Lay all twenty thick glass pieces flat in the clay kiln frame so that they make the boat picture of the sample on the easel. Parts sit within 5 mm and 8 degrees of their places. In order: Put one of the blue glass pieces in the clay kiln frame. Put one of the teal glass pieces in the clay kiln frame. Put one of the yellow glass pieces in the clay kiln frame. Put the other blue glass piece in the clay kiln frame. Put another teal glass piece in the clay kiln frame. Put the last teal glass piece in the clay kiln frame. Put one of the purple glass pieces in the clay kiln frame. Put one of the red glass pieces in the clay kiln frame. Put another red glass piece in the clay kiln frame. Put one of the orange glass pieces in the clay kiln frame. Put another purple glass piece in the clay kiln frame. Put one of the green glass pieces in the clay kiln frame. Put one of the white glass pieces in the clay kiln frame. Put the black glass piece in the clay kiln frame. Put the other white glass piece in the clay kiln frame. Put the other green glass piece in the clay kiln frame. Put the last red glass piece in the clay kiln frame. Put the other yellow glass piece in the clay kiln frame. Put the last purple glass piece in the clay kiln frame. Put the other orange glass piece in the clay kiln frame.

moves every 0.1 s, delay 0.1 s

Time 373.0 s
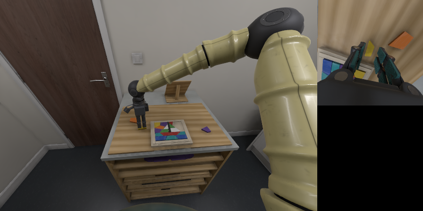C535 R472616370500600500479500598036e573502338

R500515499
R500509499
R500504500
hold
hold
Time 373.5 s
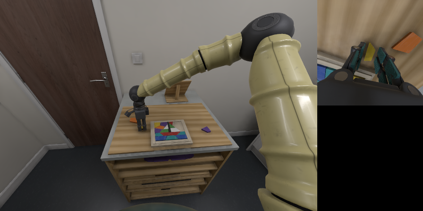C535 R472623370500600500479500598036e571504340

R500499500500500500497
hold
hold
R500500500500500500482
hold
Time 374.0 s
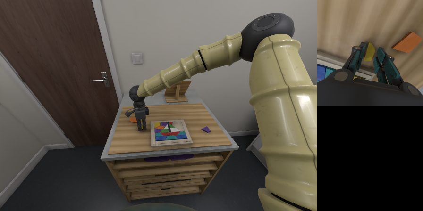C535 R472622370500600500479500598029e571504339

hold
hold
hold
R500500499500500500490
hold
hold
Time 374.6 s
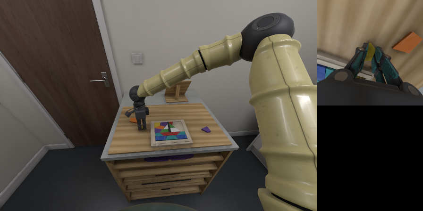C535 R472622370500600500479500598020e571504339

hold
R499494500e503500500
R500486500500498500500e506498498
R505475501500491500500e515495494
R513469501500482500500e526497492
R532476501500473500500e543505492
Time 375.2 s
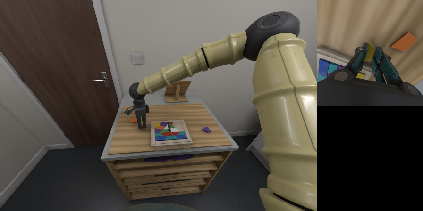C535 R473617370500600500473500596020e575503338

R550489502500468500500e557513492
R559498504499466500500e562519491
R560501504499465499500e561521488
R559501503500464499500e559522484
R557501503500465499500e556522482
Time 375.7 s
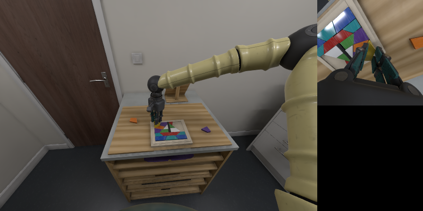C535 R499610371499600500424499565020e605510333

R552502502500469499500e547521482
R542504502500475499500e537518484
R525507501500485499500
R511509501500494499500
R503507501
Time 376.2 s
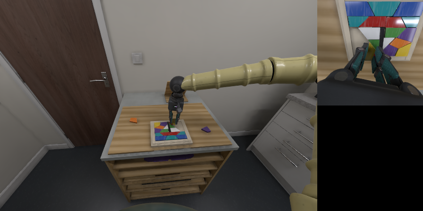C535 R524613373499600500402499519020e628521324

hold
hold
hold
hold
R500502499
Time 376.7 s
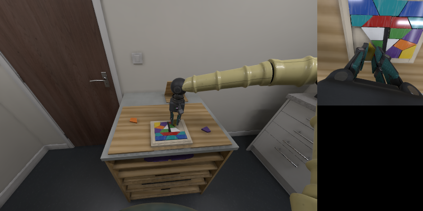C535 R524614373500600500402500518020e629521324

R500504499
R500505499
R499505499
R498504499
R497502500
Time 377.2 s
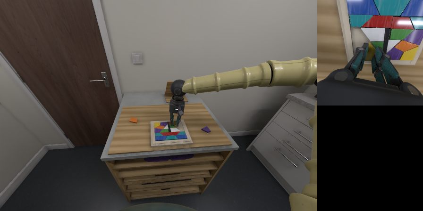C535 R524616373500600500402500518020e628522325

hold
R499501500
hold
hold
hold
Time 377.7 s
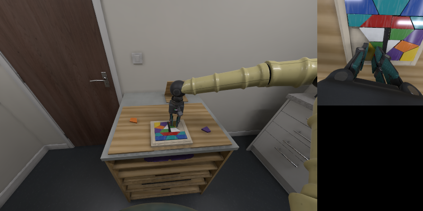C535 R524617373500600500402500518020e628522326

R499500499500500500510
R499500499500500500506
hold
hold
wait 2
R500496500
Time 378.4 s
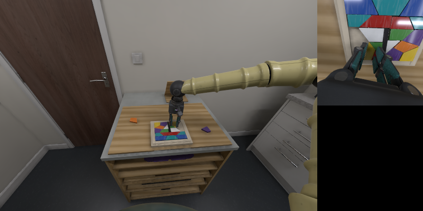C535 R524617372500600500402500518027e628522326

R502491500500501500500
R508487499500507500500e508497492
R517487498500516500509e514496486
R530492497500531500500e521494478
R540497495500544500517e526495471
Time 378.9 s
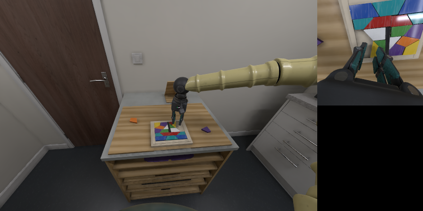C535 R529612372500600500407500536034e631520322

R546500494500551500500e528496468
R547501495500553500509e527497467
R547501495500554500500e526498466
R547501494500554499505e526501466
R546501494500553499500e523501467
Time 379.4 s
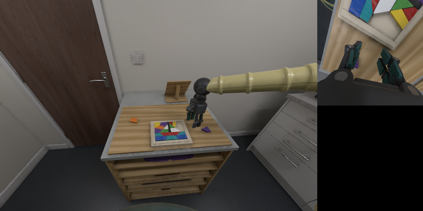C535 R555612369499600501478499598057e647519304

R544501495500552500500e520501469
R536502496499547500500e516502475
R527504497499538499500e511502483
R516507499500522499500
R507507500500509499500
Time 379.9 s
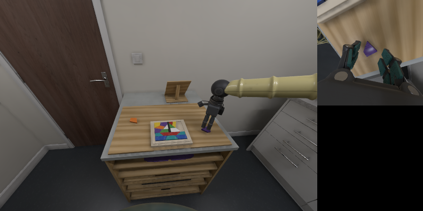C535 R574614367499600500559501581059e658521289

R501504500
R499501500
hold
hold
R500507499
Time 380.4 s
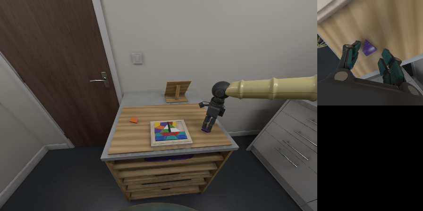C535 R575616367500600500562500578059e658521288

R500513499
R499515499
R499513500
R499509500
hold
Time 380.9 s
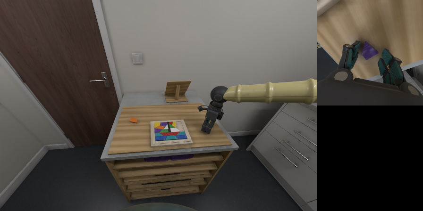C535 R575623367500600500562500579059e658522291

R500500499
R500500500500500500496
R500500500
hold
hold
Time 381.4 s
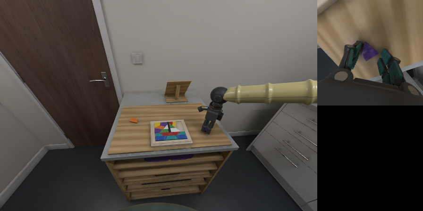C535 R575623367500600500562500579055e658522291

R499499500500500500482
hold
R500500500
hold
hold
R499500500500500500490
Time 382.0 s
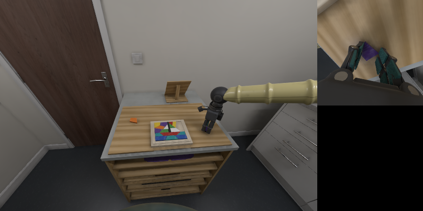C535 R575623367500600500562500579043e658522291

hold
hold
R500494500
R499486499e501498495
R493473499500502500500e498492495
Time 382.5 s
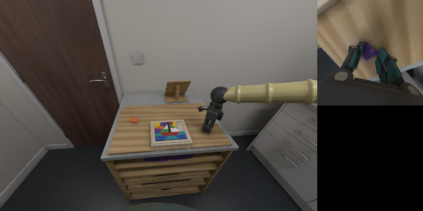C535 R575622367500600500562500579043e658522290

R485467499500504500500e492485499
R466475498500504499500e480477513
R447490497500505499500e467474528
R438499497500505500500e459474535
R439501496500505501500e458477534
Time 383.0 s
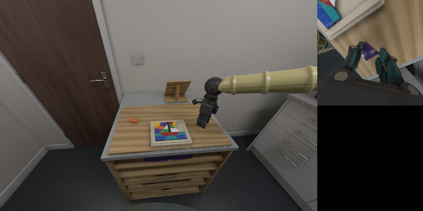C535 R561610366501600500567499574043e649513295

R446502495500505501500e461482530
R455504497500504501500e467488525
R471508498
R486510499500501501500
R496506500
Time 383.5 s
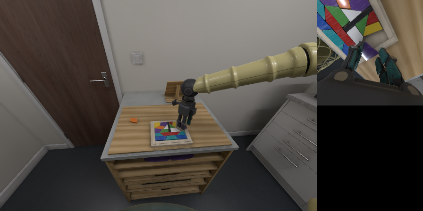C535 R536612364501600500572499569043e630503310

R499502500
hold
hold
hold
R500502500
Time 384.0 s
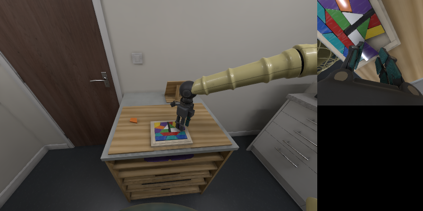C535 R534614364500600500573500569043e628504311

R500504500
R500506500
R500506500
R499504499
R497501499
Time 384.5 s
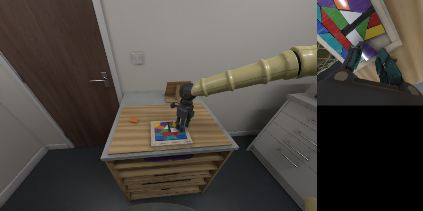C535 R534617364500600500573500569043e628504312

R497500499
R499501499
R500502500
hold
hold
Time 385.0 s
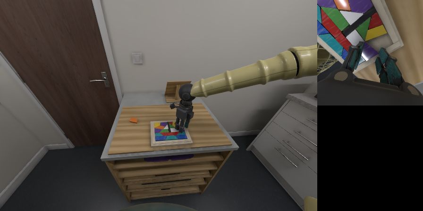C535 R534617364500600500573500569043e627504313

R499499499500501500510
R500499499500501500506
R500500500500500500500
hold
hold
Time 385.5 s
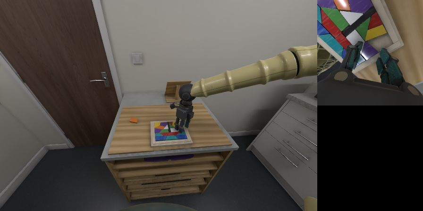C535 R534617364500600500573500568049e627504313

hold
R499494500
R496488501e501498497
R485486504500499500500e491496504
R471488509500497500500e478494514
R457493514500494500500e465494524
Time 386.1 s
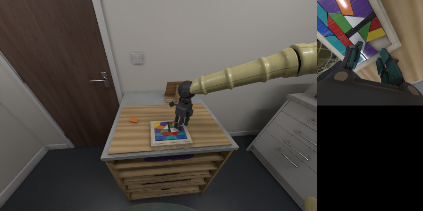C535 R531613365500600500573500569049e626503313

R448499516500491500504e457498531
R445502517500489500500e453502533
R444502517500487500505e453505531
R444501517500487501500e454508529
R443501517501487501500e455509527
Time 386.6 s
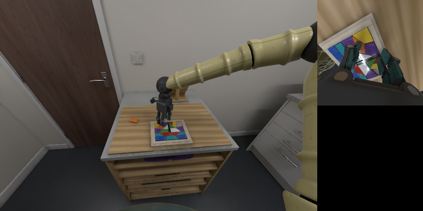C535 R504612373501600500559500580055e602502328

R444501518501487501500e454511525
R444502518500487501503e454513523
R444502517500487501500e453514521
R445501517501488501500e454515519
R452502515501490500500e459514515
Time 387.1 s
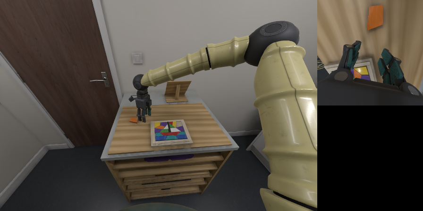C535 R473612382500600499538501593058e576509342

R461503512501492500500e466513512
R475506508
R488507504501499501500
R497505502
hold
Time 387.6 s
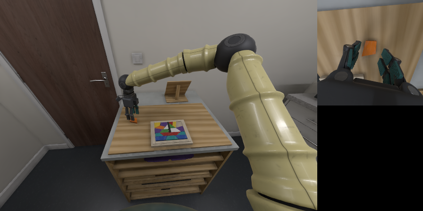C535 R455615388501600500527500596058e560515347

hold
hold
R500507499
R500514500
R500516500500501500500
